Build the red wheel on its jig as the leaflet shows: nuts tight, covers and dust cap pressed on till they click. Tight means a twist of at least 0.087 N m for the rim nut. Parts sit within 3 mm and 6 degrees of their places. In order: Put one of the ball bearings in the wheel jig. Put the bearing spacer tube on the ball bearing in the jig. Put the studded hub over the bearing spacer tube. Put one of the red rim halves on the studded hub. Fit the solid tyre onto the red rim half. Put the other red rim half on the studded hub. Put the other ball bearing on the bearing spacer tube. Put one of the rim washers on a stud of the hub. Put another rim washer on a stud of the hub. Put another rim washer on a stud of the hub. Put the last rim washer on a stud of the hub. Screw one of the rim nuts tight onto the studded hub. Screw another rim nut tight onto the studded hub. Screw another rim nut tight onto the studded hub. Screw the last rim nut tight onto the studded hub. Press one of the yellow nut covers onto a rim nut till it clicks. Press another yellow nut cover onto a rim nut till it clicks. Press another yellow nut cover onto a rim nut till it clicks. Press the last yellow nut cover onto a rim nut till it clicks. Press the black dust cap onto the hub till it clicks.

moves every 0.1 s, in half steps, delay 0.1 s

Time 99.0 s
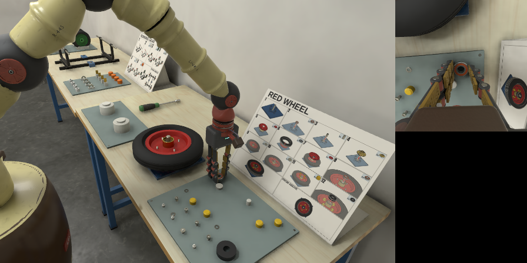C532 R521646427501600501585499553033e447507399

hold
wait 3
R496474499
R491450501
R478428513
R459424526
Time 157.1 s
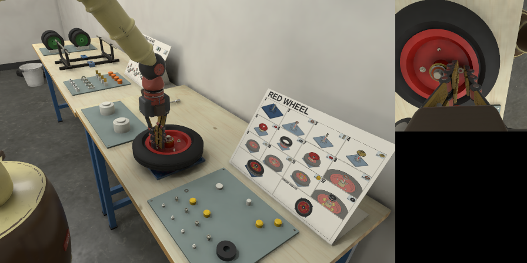C532 R466636452500600500417500444011e412489407

hold
hold
R499498497
hold
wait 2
R499496497502500501505
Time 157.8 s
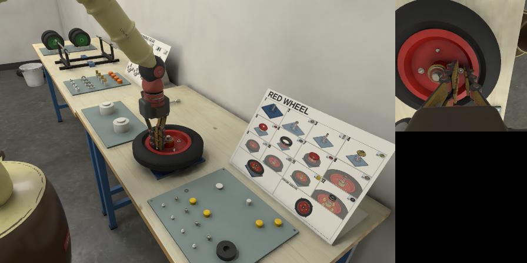C532 R466637452500600500417500444011e412490407

hold
hold
hold
hold
hold
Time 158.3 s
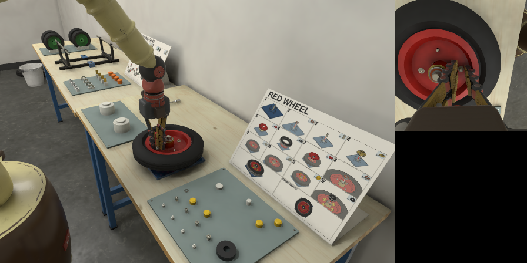C532 R466637452500600500417500444016e412489407

hold
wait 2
R497472497
R499448496500500500504
R507432487501498498500
R511438476500494500500
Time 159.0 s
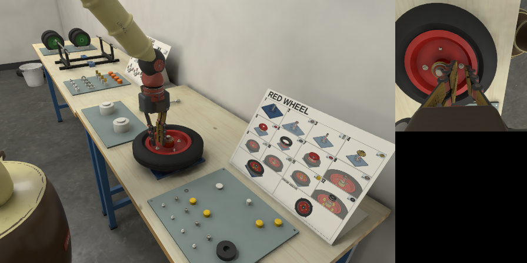C532 R467630452501600501417501444016e410487405

R514458478500482500500
R511480483500470500500
R508492488498462499500
R507494486498462499500
R508494484500462500500
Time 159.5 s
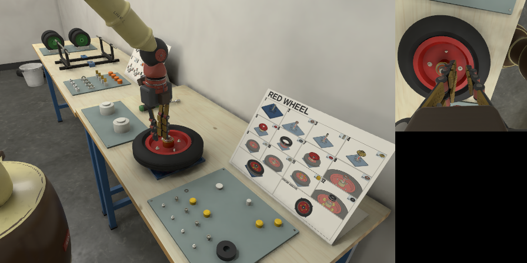C532 R470623447501600500435501424020e407484400

R509496482500462500500
R509496482500462500500
R509498480500462500500
R512498479500462500500
R512500479500462500500
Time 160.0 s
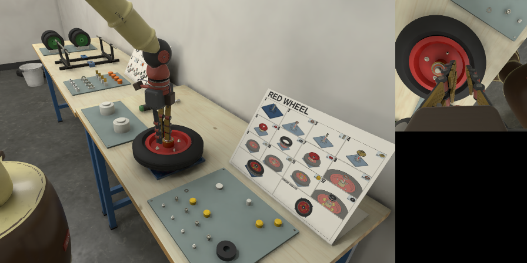C532 R473623443501600501462501407020e408483398

R512500479498462499500
R513498477498462499500
R513498477500462500500
R513498477500462500500
R513500477500462500500
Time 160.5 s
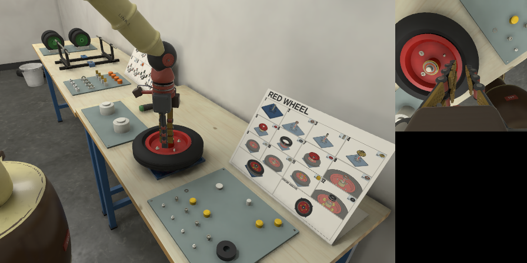C532 R476623438500600500497500400020e410484396

R513500477501462498500
R512500479501462498500
R512498479500462500500
R514498478500462500500
R514498478498462499500
